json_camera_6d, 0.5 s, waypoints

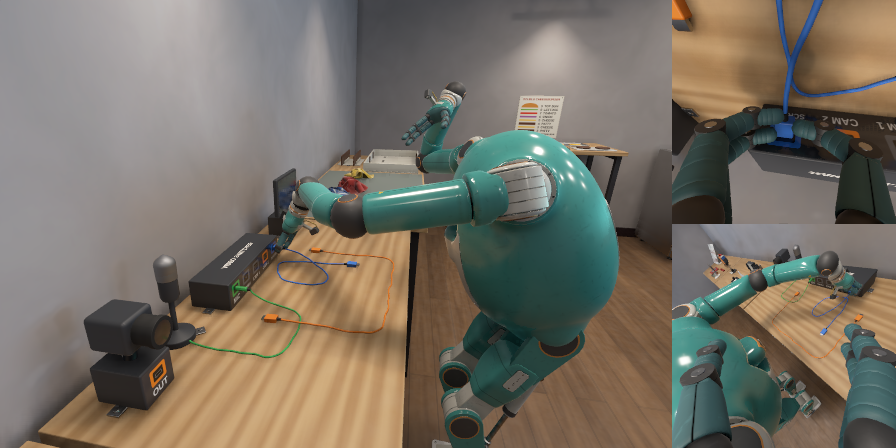R 274 -282 1133, -55 69 -47, -58 9 81, 126, tips 0 -75 146, 12 74 147, -12 74 147. L -176 76 1172, -42 76 50, -25 44 -87, 11, tips 0 17 131, 12 -8 132, -12 -14 133. Base. Camera 518, 0 -94 -34
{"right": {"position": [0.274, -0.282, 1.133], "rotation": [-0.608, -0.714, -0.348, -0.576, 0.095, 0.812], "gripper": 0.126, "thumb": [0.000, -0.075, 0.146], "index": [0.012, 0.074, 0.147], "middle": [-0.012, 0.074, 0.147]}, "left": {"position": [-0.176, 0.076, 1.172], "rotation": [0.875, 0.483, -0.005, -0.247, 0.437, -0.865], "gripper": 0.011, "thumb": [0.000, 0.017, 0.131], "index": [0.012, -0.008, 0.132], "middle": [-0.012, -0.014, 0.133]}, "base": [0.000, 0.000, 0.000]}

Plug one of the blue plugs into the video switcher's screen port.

{"right": {"position": [0.274, -0.283, 1.133], "rotation": [-0.608, -0.714, -0.348, -0.576, 0.095, 0.812], "gripper": 0.126, "thumb": [0.000, -0.075, 0.146], "index": [0.012, 0.074, 0.147], "middle": [-0.012, 0.074, 0.147]}, "left": {"position": [-0.177, 0.076, 1.172], "rotation": [0.875, 0.484, -0.005, -0.247, 0.437, -0.865], "gripper": 0.034, "thumb": [0.000, 0.027, 0.131], "index": [0.012, -0.026, 0.131], "middle": [-0.012, -0.026, 0.131]}, "base": [0.000, 0.000, 0.000]}
